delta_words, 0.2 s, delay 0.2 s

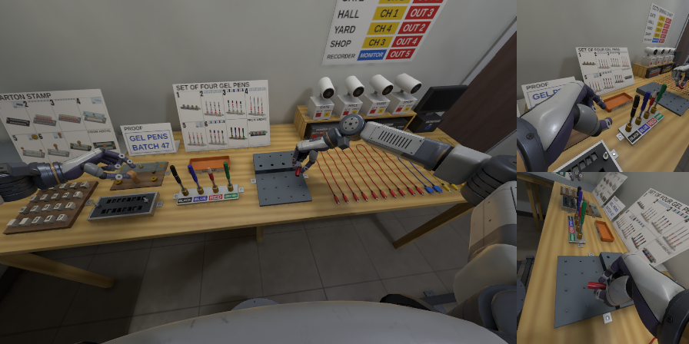R 152 479 441, -22 95 -24, -90 -10 43, 5, tips 15 32 124, 16 59 125, 7 44 71, -10 41 63, -22 39 57. L -408 403 361, 72 68 12, -13 30 -94, 10, tips 15 -29 124, 15 -64 125, 7 -44 74, -10 -40 66, -21 -39 60. Base. Head -7 49. Camera 575, 0 75 66, 100 0 0

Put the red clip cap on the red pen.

R left 84 up 63 near 13 tipaway 16 ccw 3 tipright 1 close 5t501503499i500497499m500500500r500500500l500500500 L right 0 open 1t500500500i500500500m500500499l500500500 B500500500
